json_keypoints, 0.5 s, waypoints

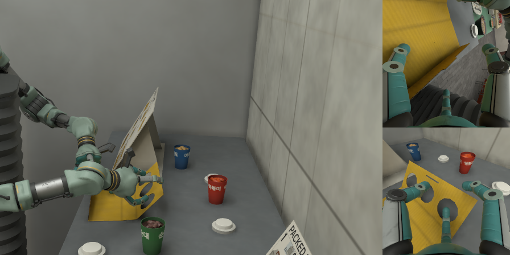R 575 -215 98, 80 49 -35, 30 -83 -47, 72, tips 0 -44 146, 38 22 147, -38 22 147. L 410 -88 48, 2 -82 -58, 3 -58 82, 142, tips 0 82 147, 71 -41 146, -71 -41 147. Base. Camera 288 -1488 683, 30 91 -29, 96 -29 6
{"right": {"points": [478.8, -273.8, 139.0, 561.0, -176.9, 119.2, 588.9, -253.0, 76.0], "thumb": [0.0, -44.3, 146.5], "index": [38.0, 21.7, 146.6], "middle": [-37.8, 21.7, 146.6]}, "left": {"points": [407.6, 9.5, 117.7, 412.4, -135.2, 114.5, 407.9, -41.7, -17.8], "thumb": [0.0, 82.0, 146.6], "index": [71.2, -41.1, 146.4], "middle": [-71.2, -41.0, 146.8]}, "base": [0.0, 0.0, 0.000]}

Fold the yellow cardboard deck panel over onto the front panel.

{"right": {"points": [524.1, -261.7, 134.1, 606.2, -164.8, 114.6, 634.4, -241.1, 71.4], "thumb": [0.0, -43.9, 145.8], "index": [38.2, 22.5, 146.8], "middle": [-38.2, 21.8, 146.6]}, "left": {"points": [407.6, 9.6, 112.1, 411.9, -135.1, 109.1, 403.0, -41.8, -23.2], "index": [66.2, -51.1, 145.5], "middle": [-70.6, -40.9, 146.7]}}
